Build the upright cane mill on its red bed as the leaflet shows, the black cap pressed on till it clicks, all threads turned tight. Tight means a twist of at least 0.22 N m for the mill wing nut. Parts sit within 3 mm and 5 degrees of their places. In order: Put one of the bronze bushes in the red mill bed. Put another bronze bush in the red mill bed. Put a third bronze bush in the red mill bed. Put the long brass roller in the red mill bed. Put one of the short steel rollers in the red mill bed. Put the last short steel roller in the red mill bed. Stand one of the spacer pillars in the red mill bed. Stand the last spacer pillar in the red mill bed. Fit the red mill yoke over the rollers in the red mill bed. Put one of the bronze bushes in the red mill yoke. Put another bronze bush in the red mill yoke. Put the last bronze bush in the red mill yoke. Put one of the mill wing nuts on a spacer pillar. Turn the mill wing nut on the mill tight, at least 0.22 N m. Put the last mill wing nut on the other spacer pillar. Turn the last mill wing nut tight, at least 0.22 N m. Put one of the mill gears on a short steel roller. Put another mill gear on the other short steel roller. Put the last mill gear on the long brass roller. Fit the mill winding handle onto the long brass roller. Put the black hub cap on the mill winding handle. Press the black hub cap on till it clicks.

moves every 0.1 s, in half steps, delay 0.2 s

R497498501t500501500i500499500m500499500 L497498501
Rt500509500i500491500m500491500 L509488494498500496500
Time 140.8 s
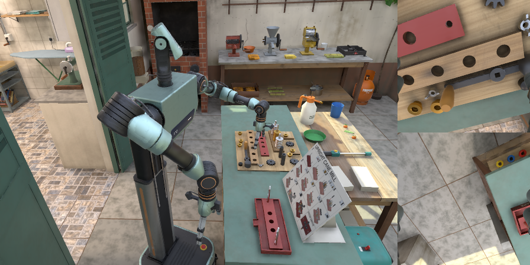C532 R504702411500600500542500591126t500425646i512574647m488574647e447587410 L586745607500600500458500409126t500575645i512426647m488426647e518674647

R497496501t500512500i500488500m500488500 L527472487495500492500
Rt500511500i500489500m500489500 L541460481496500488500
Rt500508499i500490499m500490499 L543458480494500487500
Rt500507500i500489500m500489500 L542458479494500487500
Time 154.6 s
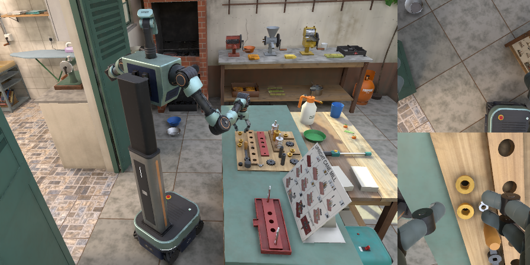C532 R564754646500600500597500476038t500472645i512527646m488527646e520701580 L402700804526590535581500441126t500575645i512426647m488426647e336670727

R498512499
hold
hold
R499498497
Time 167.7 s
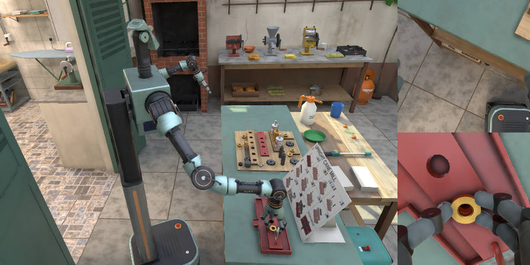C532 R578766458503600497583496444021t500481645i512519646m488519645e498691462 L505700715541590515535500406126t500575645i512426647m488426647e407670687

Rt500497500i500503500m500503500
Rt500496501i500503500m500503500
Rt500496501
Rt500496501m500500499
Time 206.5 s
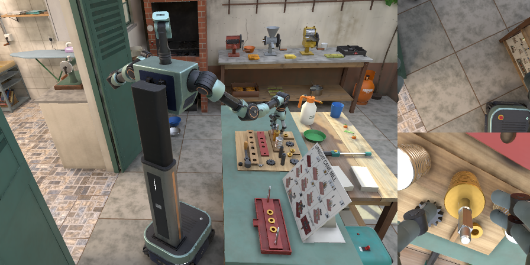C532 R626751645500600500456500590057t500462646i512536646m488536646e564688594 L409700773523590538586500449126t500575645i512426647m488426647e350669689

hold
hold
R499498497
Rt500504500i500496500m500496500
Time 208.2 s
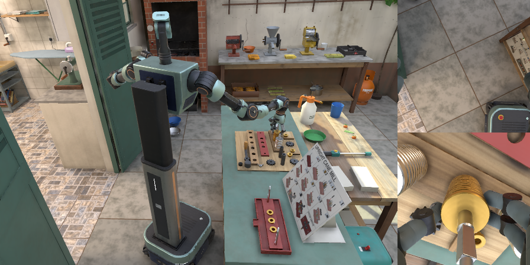C532 R626755645500600500455500590039t500472645i512528646m488527646e563688595 L409700773523590538586500449126t500575645i512426647m488426647e350669689

R498460499
R499448497501496498500
R497424493501482498500
R498404492501470498500
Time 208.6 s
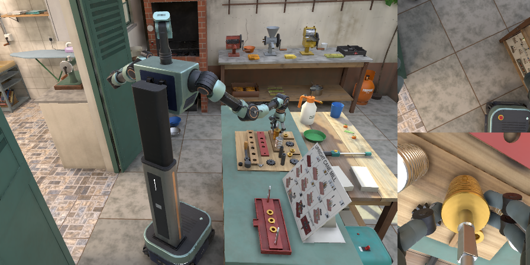C532 R626750645500600500455500589039t500472645i512528646m488528646e564688594 L410700773522590538586500449126t500575645i512426647m488426647e350669689

R497392486500460500500
R497390475500454500500
R496396457500452500500
R497412441500456500500
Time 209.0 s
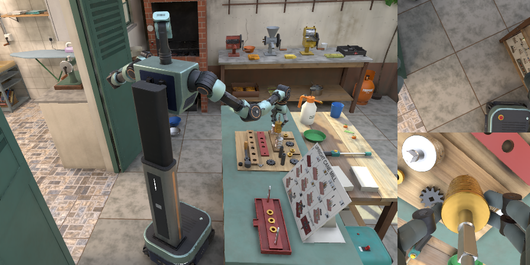C532 R626731642501600500433500574039t500472645i512528646m488528646e568685588 L410700773523590538586500449126t500575645i512426647m488426647e350669689

R496442439500464500500
R496466446500474500500
R496486469
R497492489500496500500
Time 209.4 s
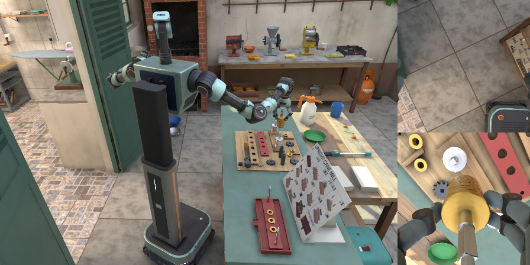C532 R626720631501600500416501554039t500472645i512528646m488528646e572680574 L410700772523590538586500449126t500575645i512426647m488426647e350669689

hold
hold
hold
hold
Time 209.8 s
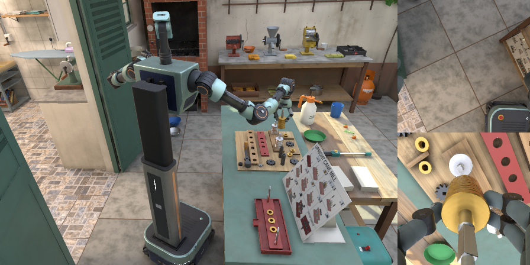C532 R626720630501600500415501552039t500472645i512528646m488528646e572680573 L410700773522590537586500449126t500575645i512426647m488426647e350670689

R493488496
R492488495
hold
hold
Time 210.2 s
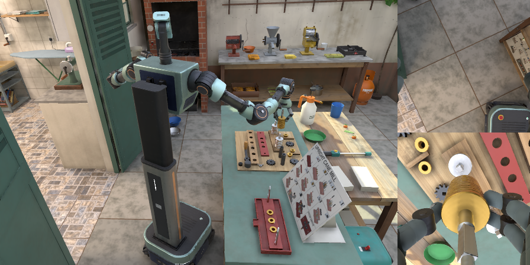C532 R625720630501600500415501552039t500472645i512528646m488528646e572680573 L410700772522590538586500449126t500575645i512426647m488426647e350669689

hold
B499500498
B493498491
B483494477
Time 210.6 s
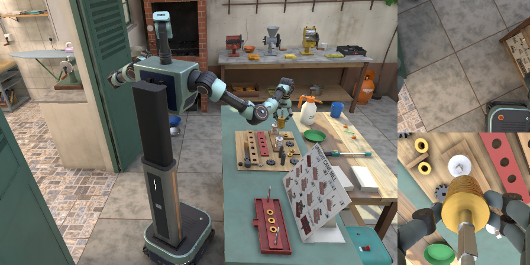C532 R625720630501600500415501552039t500472645i512528646m488528646e572680572 L410700773522590538586500449126t500575645i512426647m488426647e350669689

B472491462
B462488449
B453486438
R496490488 B447485430
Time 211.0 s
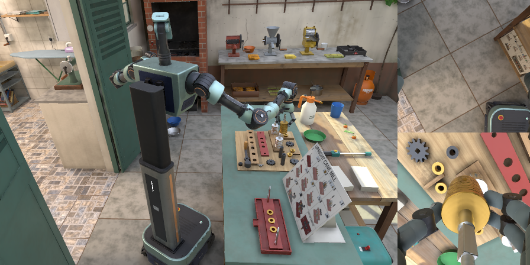C532 R625720603501600500420501560039t500472645i512528646m488528646e567680549 L425701766526590535581499441126t500575645i512426647m488426647e356668688

B442485424
B442485423
R492488505500500500500 B443485423
B448486430
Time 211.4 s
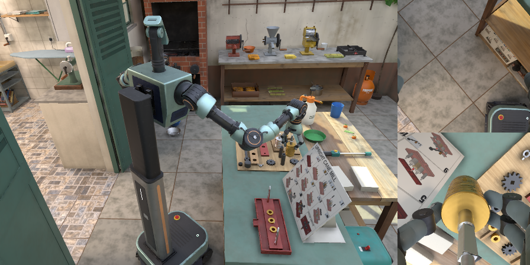C532 R616720540501600500435501576039t500472645i512528646m488528646e547680501 L455700742533590529566500425126t500575645i512426647m488426647e372669681

B453487436
B460489445
B470491459
B480494473
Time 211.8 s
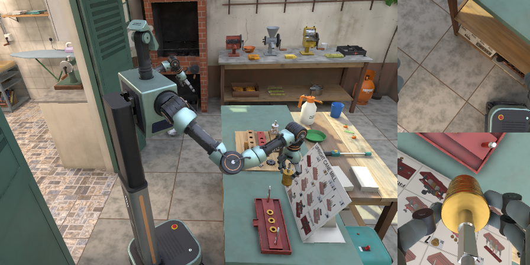C532 R596720489501600500450500587039t500472645i512528646m488528646e522680465 L476699718538590522551500414126t500575645i512426647m488426647e384670674

B491497487
hold
hold
hold
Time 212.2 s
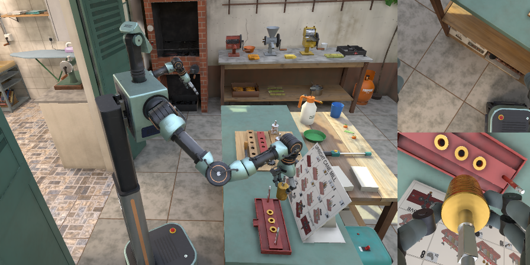C532 R589720476501600500455500589039t500472645i512528646m488528646e514680456 L480700711539590520547500412126t500575645i512426647m488426647e387670671

hold
hold
Ri500472489
hold
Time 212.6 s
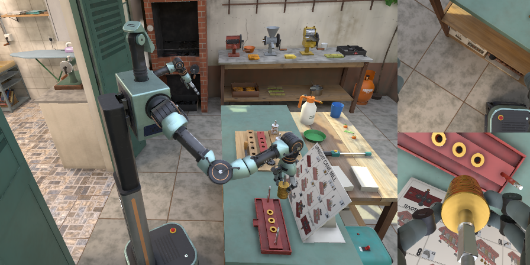C532 R590720477500600500455500589039t500472645i512528646m488528646e514680456 L481700712539590520547500412126t500575645i512426647m488426647e386669671

hold
hold
hold
R475500484
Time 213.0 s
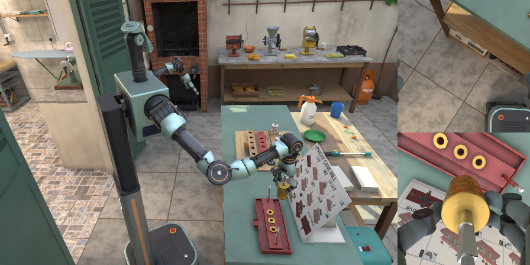C532 R590720477500600500455500589039t500472645i512528646m488528646e514680456 L481700711539590520547500412126t500575645i512426647m488426647e387670671

R454516468
R446548461502502501500
R457574471
R474590481
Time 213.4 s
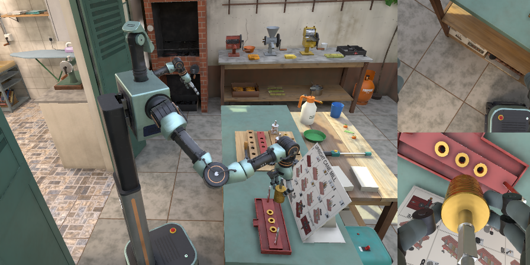C532 R585723473501600500455501589039t500472645i512528646m488528646e510678450 L481700712539590520547500412126t500575645i512426647m488426647e386669671

R486588491
R494564501
R494542501499500502500
R496514500
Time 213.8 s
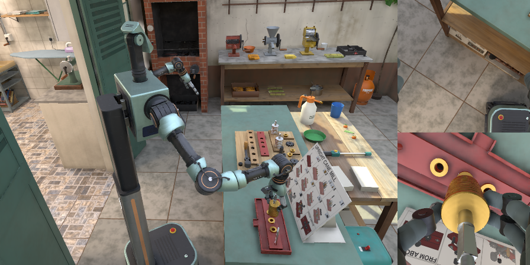C532 R580745470500600501455499590039t500472645i512528646m488528646e503684448 L481700711539590520547500412126t500575645i512426647m488426647e387670671

hold
hold
hold
hold
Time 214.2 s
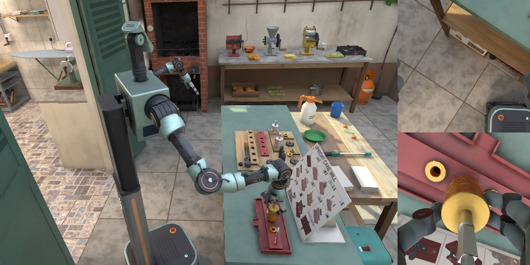C532 R580748470499600501455499590039t500472645i512528646m488528646e503685449 L481700711539590520547500412126t500575645i512426647m488426647e386669671

hold
R498490503
R498490503
hold
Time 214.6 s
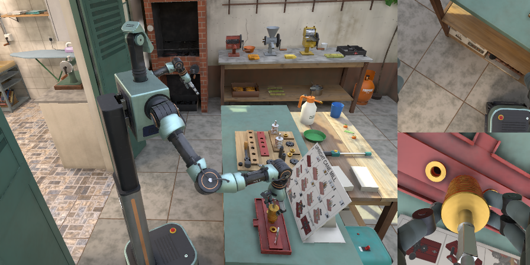C532 R580748470499600500455499590039t500472645i512528646m488528646e503685450 L481700711539590520547500412126t500575645i512426647m488426647e387670671

R497490501
hold
hold
R496492500501502498500
R497494498
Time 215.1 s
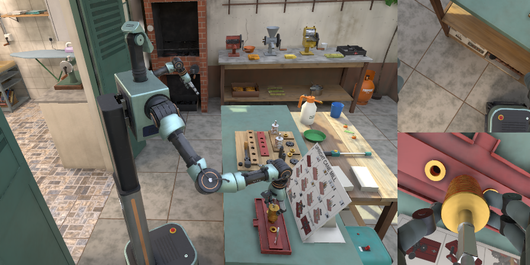C532 R580748470499600500456499590039t500472645i512528646m488528646e503686450 L481700711539590520547500412126t500575645i512426647m488426647e387669671

R495498497
R497500498
R496502500
R497500501
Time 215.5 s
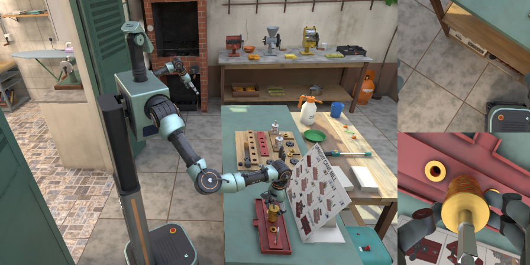C532 R580749469500600501456499590039t500472645i512528646m488528646e503686450 L481700711539590520547500412126t500575645i512426647m488426647e387669671

R497502501
R497502501
R497502501
R496500500
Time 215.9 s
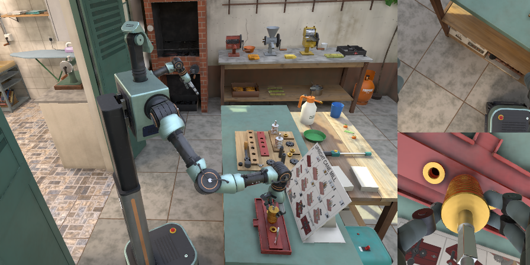C532 R580751470499600501456499590039t500472645i512528646m488528646e503687451 L481700711539590520547500412126t500575645i512426647m488426647e387670671

R497498501
hold
hold
hold
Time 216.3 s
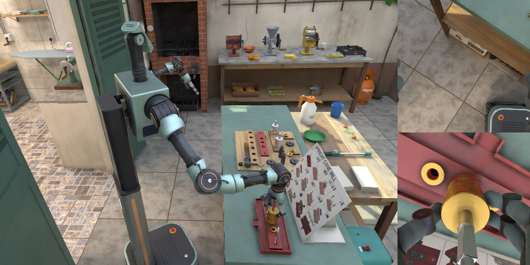C532 R580752470500600501456499590039t500472645i512528646m488528646e503687451 L481700711539590520547500412126t500575645i512426647m488426647e387669671

hold
R497492501
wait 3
R498498499t500521494i500482495m500484496
Rt500504499i500497499m500497499
Rt500499500i500501500m500501500
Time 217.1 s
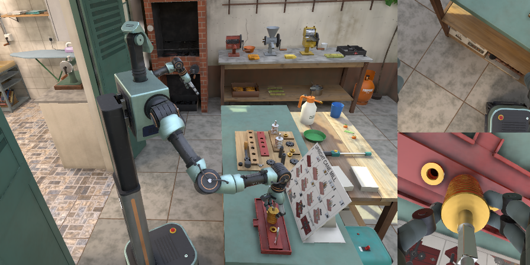C532 R580752470500600501456499590039t500472645i512528646m488528646e503687451 L481700711539590520547500412126t500575645i512426647m488426647e387670671

Rt500498500i500502500m500502500
Rt500497500i500503500m500503500
Rt500495500i500505500m500505500
Rt500494500i500505500
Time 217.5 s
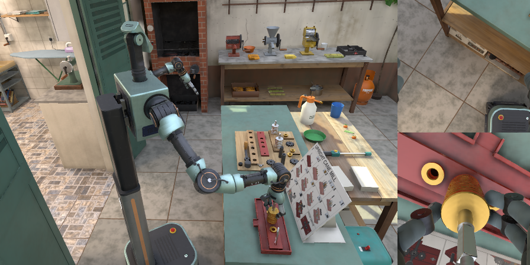C532 R580752470500600501456499590044t500469645i512531646m488530646e503687452 L480700712539590520547500412126t500575645i512426647m488426647e387670671

Rt500496500i500503500
hold
hold
R497488498
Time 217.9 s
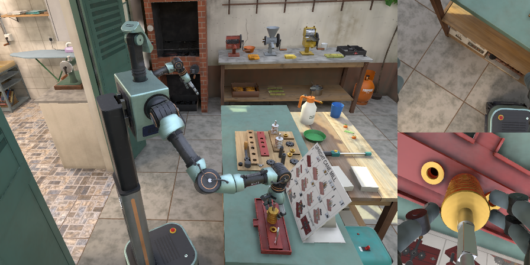C532 R580752470500600501456499590053t500464645i512535646m488534646e503687452 L481700712539590520547500412126t500575645i512426647m488426647e387670671

R497462498
R498432499
R498406499
R509398496t500498500i500502500m500503500
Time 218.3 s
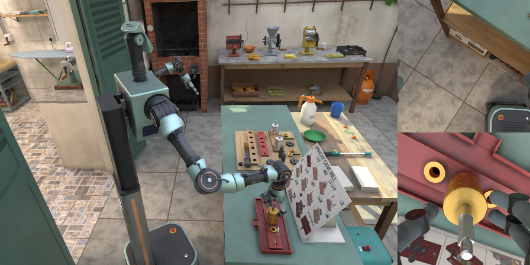C532 R580746470500600501456499590053t500464645i512535646m488534646e503684448 L481700712539590520547500412126t500575645i512426647m488426647e387670671

R539420494500498500500
R564446493
R568476493
R555492495
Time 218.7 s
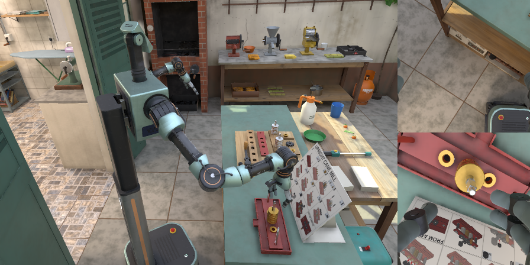C532 R587729469500600501456499590057t500463645i512536646m488537646e510679450 L480700711539590520547500412126t500575645i512426647m488426647e387670671

R525500497498498499500
hold
R495496497
hold
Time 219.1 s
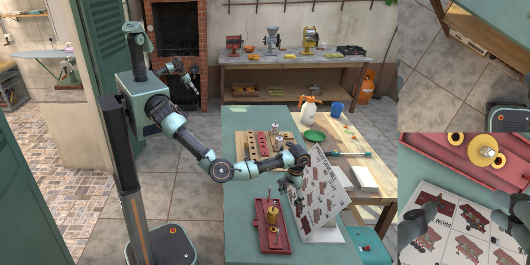C532 R595728468500600501455499589057t500463645i512537646m488537646e516679458 L481700712539590520547500412126t500575645i512426647m488426647e387669671

B501501502
R500500500 B508505511
B518512525
B529519541
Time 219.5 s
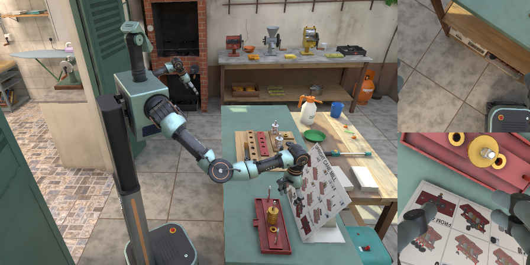C532 R596728470500600501454499589057t500462645i512537646m488537646e518679460 L479699712539590521548500412126t500575645i512426647m488426647e386670672

B538526554
B546532565
B550536571
B552538576
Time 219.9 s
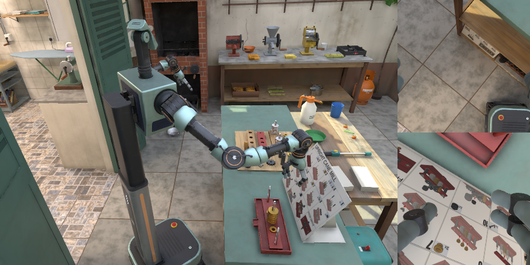C532 R612728512500600501442499581057t500462645i512537646m488537646e536679491 L462700735535590526560500420126t500575645i512426647m488426647e375670681

B551537575
B548534571
B544531565
B537527555
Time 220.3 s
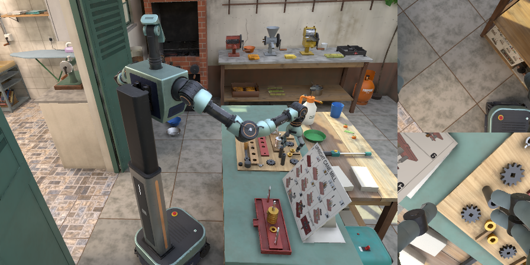C532 R625728580500600500426500567057t500462645i512537646m488537646e555679541 L430700766529590533576499434126t500575645i512426647m488426647e356669693

B529521543
B519513528
B509505513
hold
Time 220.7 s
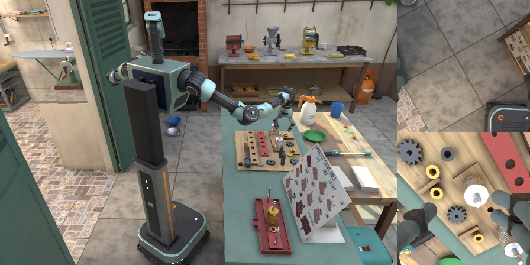C532 R624728619500600500418500557057t500462645i512537646m488537646e560679568 L408701779525590536583499444126t500575645i512426647m488426647e345669697

hold
hold
hold
hold
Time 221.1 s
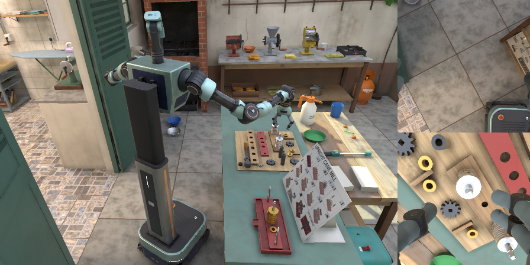C532 R625728620500600501417500556057t500462645i512537646m488537646e561679574 L406699777524590537584500445126t500575645i512426647m488426647e343669698

hold
hold
hold
hold
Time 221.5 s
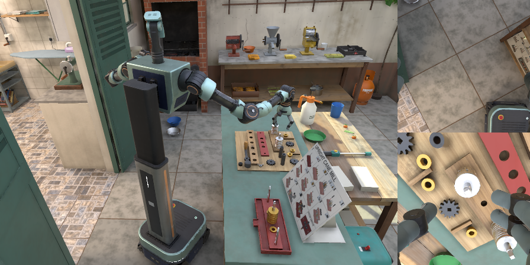C532 R624728622500600500417500556057t500462645i512537646m488537646e561679574 L406700779524590536584499445126t500575645i512426647m488426647e344670698

hold
R498514506
R496530514
R494550513
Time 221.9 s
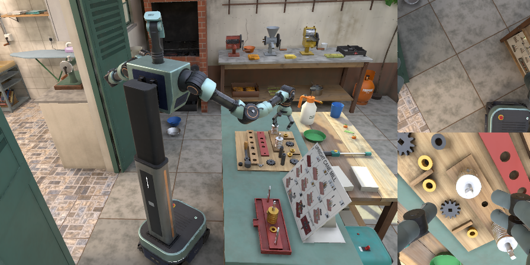C532 R625729621500600501417500556057t500462645i512537646m488537646e560680575 L406700778524590537584500445126t500575645i512426647m488426647e344670698

R497562505500498500500
R498560499
R499550497
R498526499
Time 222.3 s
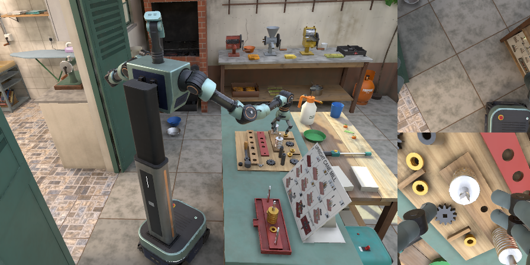C532 R624739624499600500417499555057t500462645i512537646m488537646e559682578 L406700779524590536584500445126t500575645i512426647m488426647e344670698

R498508499
hold
hold
hold
hold
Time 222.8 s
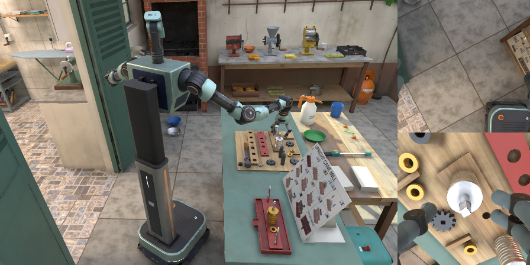C532 R624745624500600500417500555057t500462645i512537646m488537646e557684580 L406700779524590537584500445126t500575645i512426647m488426647e344670698

R499500497
R500500496
R499500497
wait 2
R497522501
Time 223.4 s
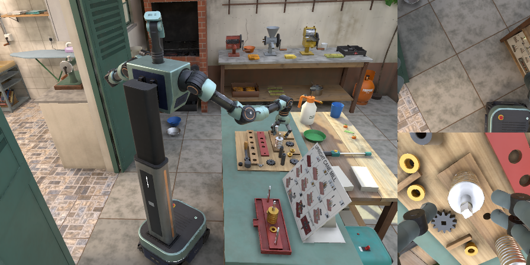C532 R624745623500600500417500555057t500462645i512537646m488537646e557684580 L406700779524590537584500445126t500575645i512426647m488426647e344670698

R497546501498500499500
R497552501
R499540502
R498520499
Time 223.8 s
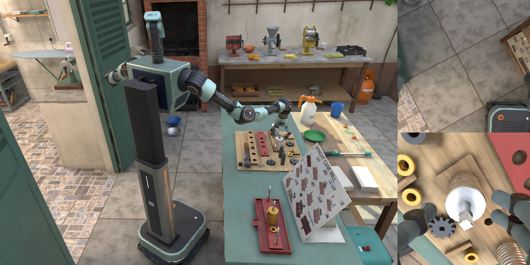C532 R624752624500600500417500555057t500462645i512537646m488537646e556685583 L406700779524590537584500445126t500575645i512426647m488426647e344670698

hold
hold
Rt500504500i500496500m500496500
Rt500512500i500488500m500488500
